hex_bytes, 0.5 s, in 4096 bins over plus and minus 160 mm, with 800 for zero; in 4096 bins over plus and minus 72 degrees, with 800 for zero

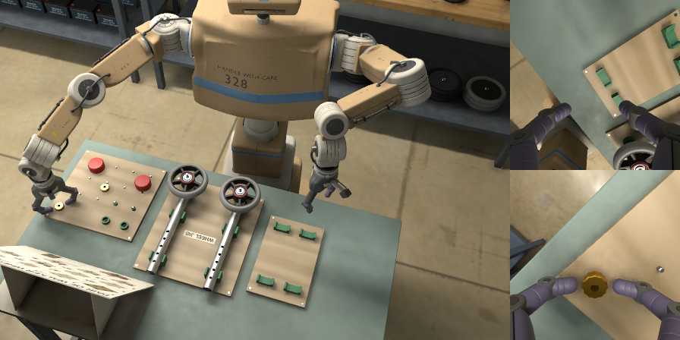R -594 1343 833, 0 100 0, 88 0 47, 37, tips 0 -27 130, 0 27 131. L 190 1172 753, 0 100 0, -73 0 -68, 57, tips 0 37 146, 0 -36 147. Base. Camera 1344, 1 81 59, 100 -1 0

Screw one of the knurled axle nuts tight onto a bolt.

800800800800800800D1180084F8008007918018008008008008008008BD800800800800800800800800800
